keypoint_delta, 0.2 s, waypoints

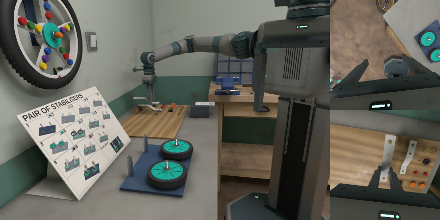R -101 341 1292, 0 100 0, 23 0 97, 28. L 244 137 403, 0 100 0, -72 0 70, 128. Base. Camera 442, -1 29 96, 100 4 0

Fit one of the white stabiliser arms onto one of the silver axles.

R505482427506500528494500474 L499500500 B500500500
